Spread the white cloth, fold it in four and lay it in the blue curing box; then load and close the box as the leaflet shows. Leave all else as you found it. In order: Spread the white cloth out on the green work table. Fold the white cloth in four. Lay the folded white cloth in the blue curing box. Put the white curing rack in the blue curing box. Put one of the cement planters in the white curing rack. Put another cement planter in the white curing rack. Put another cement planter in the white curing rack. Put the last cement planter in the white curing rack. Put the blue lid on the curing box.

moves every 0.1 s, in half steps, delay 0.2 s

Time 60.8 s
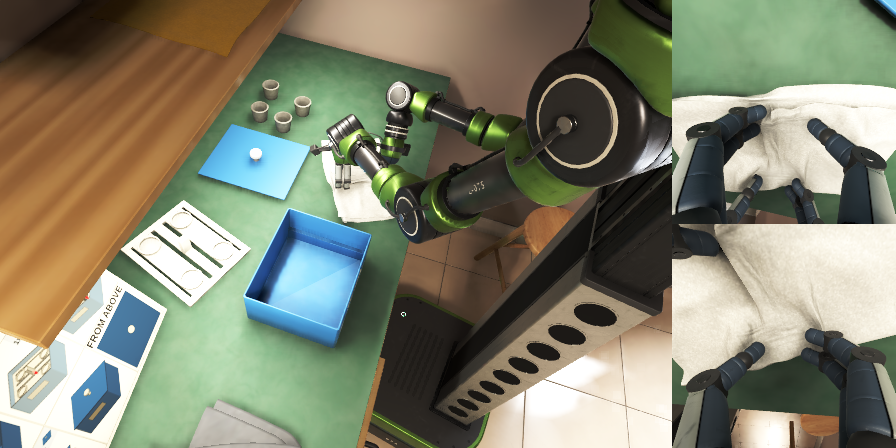C554 R555728458494600500513501599042t500470646i512532646m488526646e626651423 L526728456506600501492500600050t500536646i512473646m488465646e556642364

Ri500500501m500510502 L502502496t500474492i500518495m500523495
R500496500t500499500i500499501 L500496498t500482494i500516496m500517496
R500486500i500498500m500510502 L500484500t500494499i500508499m500508499
R502462500i500497500 L500458498t500503503i500501502m500501502
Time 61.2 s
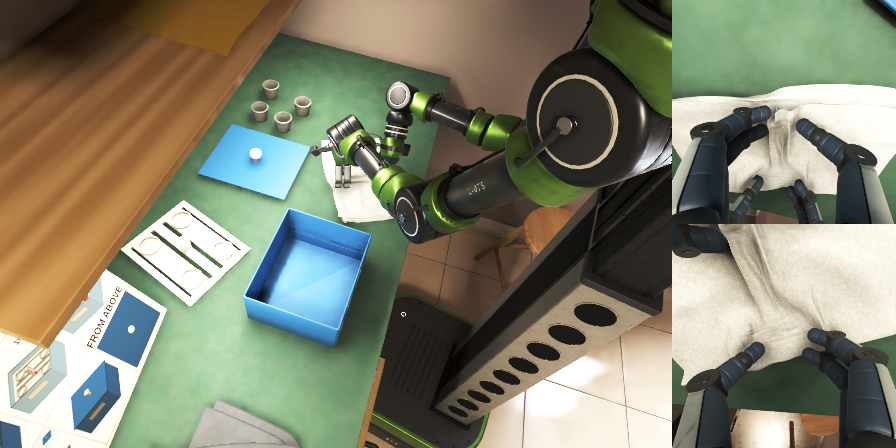C554 R555728458494600500513501599044t500470645i512534647m488528646e626651423 L526728455506600500492500600020t500517642i512481644m488479644e556642364

R502438498i500497500m500501500 L502436498t500505504m500498502
R502434498m500495499 L502434496t500504503i500498502m500498502
R502448496i500498500m500494499 L502448496t500515504i500484503m500488503
R502470498m500495499 L502470498t500516503i500483502m500486502
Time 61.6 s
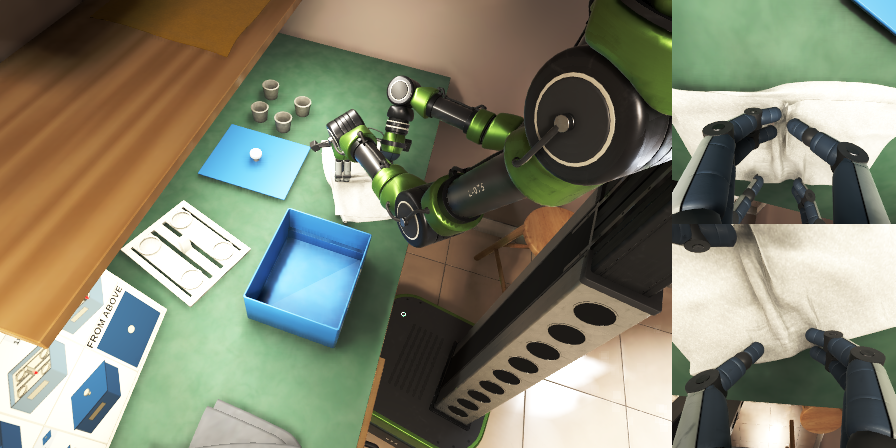C554 R555723458494600499513501599048t500469645i512531647m488536648e627651422 L526723456506600500493500600009t500513642i512488644m488485644e557643361

hold
Lm500494500
Li500497500
Lt500501500
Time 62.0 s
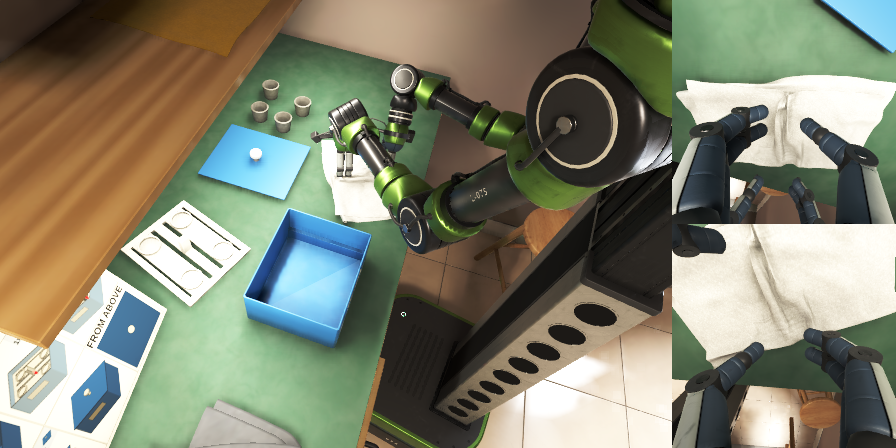C554 R555716458494600499513501599044t500469645i512530647m488530647e628651422 L526716456506600500493500600038t500528645i512473646m488473647e558644360

hold
hold
R502500498502496502500t500497500i500503500m500503500 L496502498500496502500t500504500i500496500m500496500
R502502498506490501500 L488504499500490504500
R504506500508482501500 L478508502501480506500
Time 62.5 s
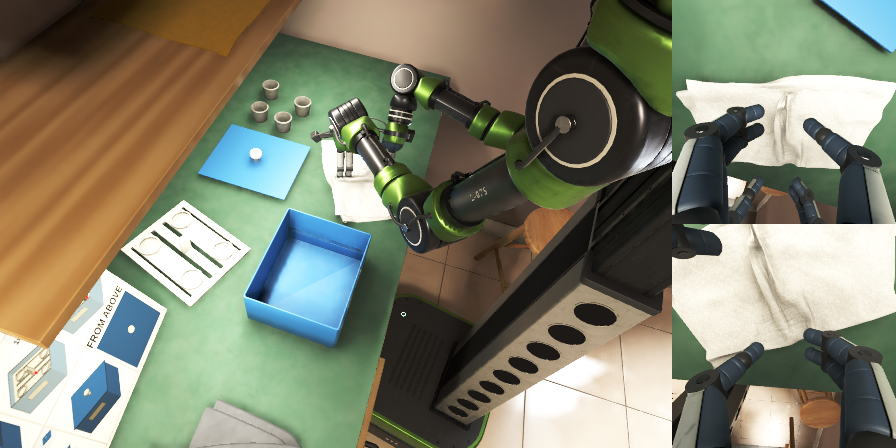C554 R555716458494600499513501599044t500469645i512530647m488530647e628651422 L526716456506600500492500600043t500530646i512470646m488471647e558644360

R504508502508474499500 L472514503499472508500
R506508501508470497500 L474534503499474508500
R506512501508468495500 L482552502499480506500
R504528502503472494500i500501500 L490554501
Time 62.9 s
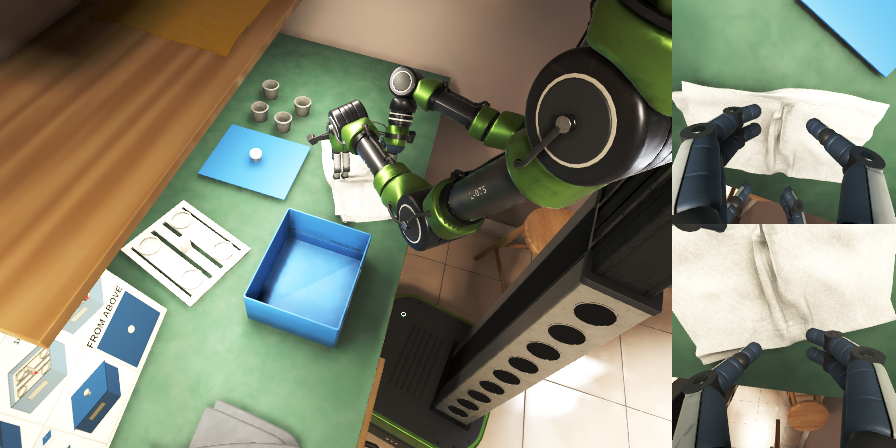C554 R556717458493600503501497600049t500466645i512532647m488533647e628651422 L522718456502600500480500598049t500534646i512467646m488467647e557644361

R502546502499478494500 L498546500
R502552500495486494500 L500532498
R502546500495492494500 L502520498502502500500
R502532498495496494500 L502510496
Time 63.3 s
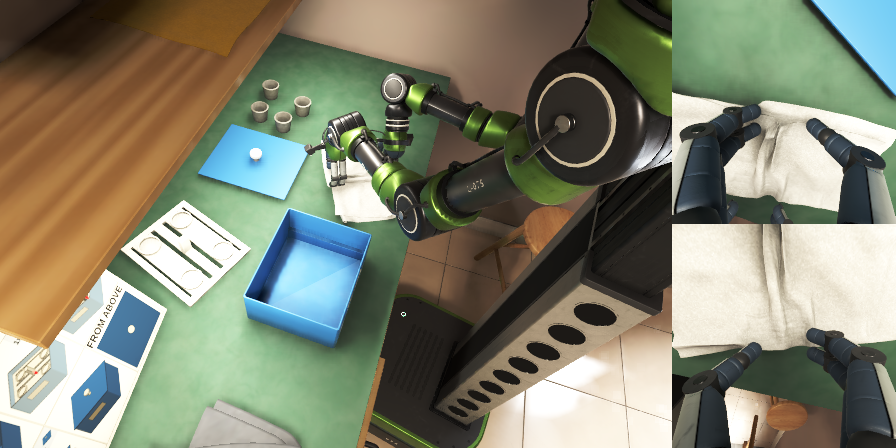C554 R556723459496600504485496599049t500466645i512533647m488533647e625651424 L520727457501600500474500596050t500534646i512467646m488467647e556642365

R500520500496498496500 L502508496
R500512500 Li500501501
hold
Rt500504500i500496500m500496500 Lt500496500i500504501m500504501
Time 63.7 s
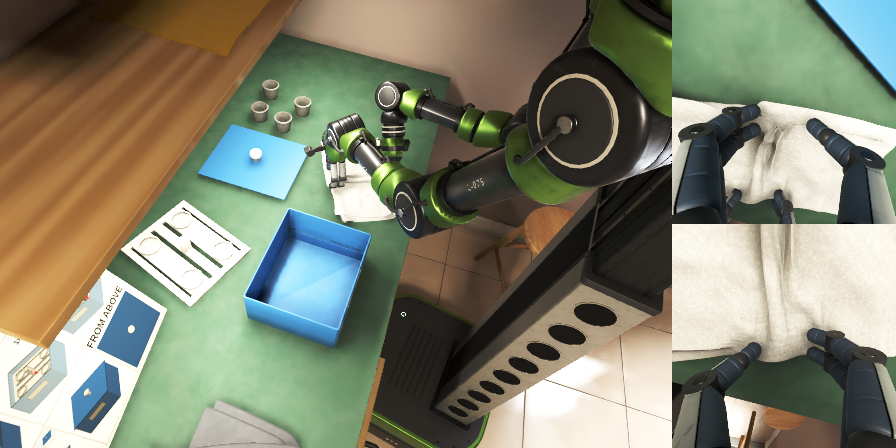C554 R557728459499600500482499598050t500466645i512533647m488533646e622651426 L520728457501600500474500597050t500534646i512466646m488467646e555641366

R500506498t500505500i500495500 Lt500495500i500505500
Rm500495500 Lt500495500m500505500
Rt500505500i500495500 Lt500495500i500505500m500505500
Rt500505500m500496500 Lt500495500m500505500
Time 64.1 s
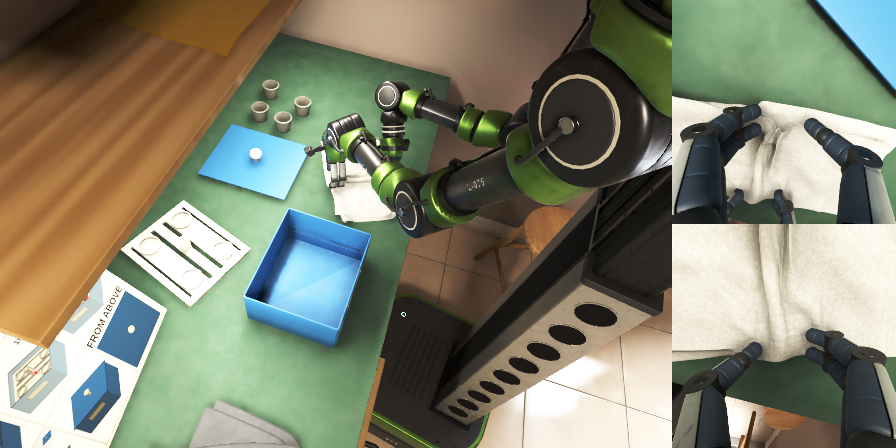C554 R557728459499600500482499598046t500468645i512531646m488531646e621651427 L520728457501600500474500597046t500531646i512467646m488467647e555641366

Rt500505500i500495500m500495500 Lt500495500m500501500
Rt500505500 Lt500495500i500500501
Rt500505500i500495500m500496500 Lt500495500
Rt500501500m500495500 Lt500494500
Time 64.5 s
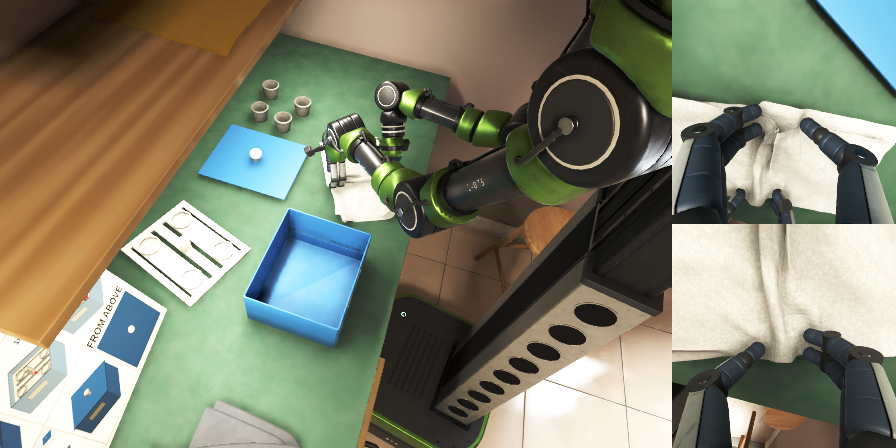C554 R556728459499600500482499598041t500470646i512529646m488528646e621651427 L520728457501600500474500597041t500526646i512467646m488468647e555641366

Ri500495500 Lt500494500i500501500
Rm500495500 Lt500494500
Ri500495500 Lt500494500m500501500
Rt500501500i500495500m500495500 Lt500494500i500501500
Ri500495500m500495500 Lt500494499i500501500m500501500
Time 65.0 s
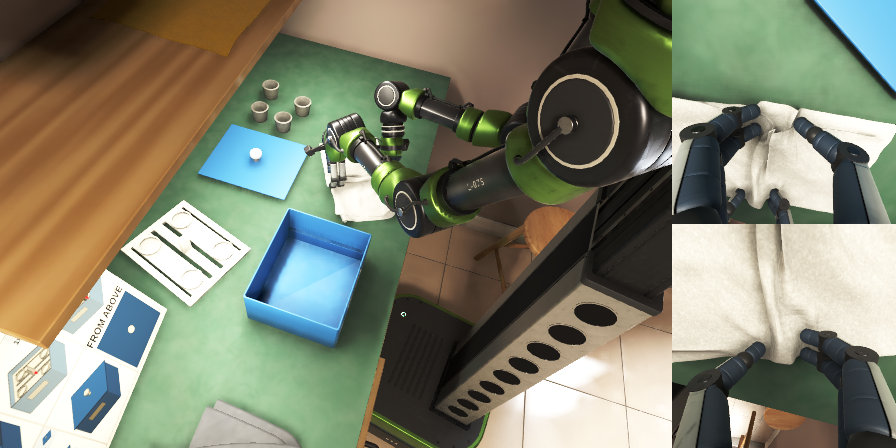C554 R556728459499600500482500598037t500470646i512525646m488525646e621651427 L520728457501600500474500597035t500519646i512466647m488467647e555641366

Ri500495500m500495500 Lt500494499i500501500
Rt500501500i500495500m500495500 Lt500494499i500500501m500501500
Ri500495500m500495500 Lt500495500
Ri500495500m500495500 Lt500496500
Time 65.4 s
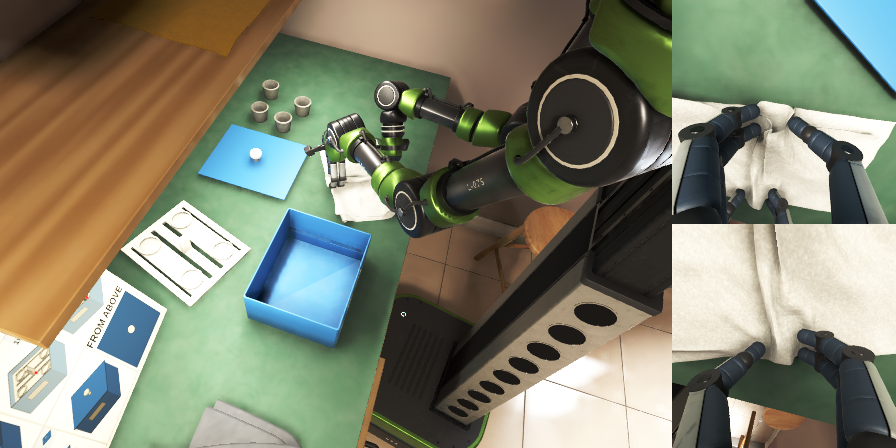C554 R556728459499600500482499598035t500470646i512523647m488522647e621651427 L520728457501600500474500597029t500513645i512466646m488467646e555641366

Ri500494500m500495500 Lt500496500
Rm500494500 Lt500495500
Ri500494500 Lt500495500
Ri500494500m500499500 Lt500495500
Ri500494500 Lt500496498i500504500m500504500
